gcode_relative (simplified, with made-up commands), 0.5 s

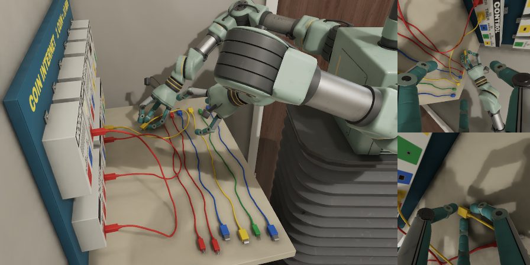R 654 -240 872, 60 37 -71, -61 -37 -70, 28, tips 0 -22 147, 19 11 147, -19 11 147. L 471 -89 1018, 67 -47 -57, 70 12 71, 110, tips 0 63 147, 54 -32 146, -55 -31 147. Base. Camera 450 704 1504, 1 -81 -58, -100 -2 0

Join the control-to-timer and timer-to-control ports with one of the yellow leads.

T1 G91 G1 X-0.1 Y-0.4 Z-5.1 A0.0 B0.0 C0.0 S19.0
T1 M100 (thumb) 0.0 8.7 0.1
T1 M100 (index) -2.0 -1.2 0.3
T1 M100 (middle) 2.3 -0.8 -0.4
T2 G91 G1 X0.0 Y0.0 Z0.0 A0.0 B0.0 C0.0 S109.8
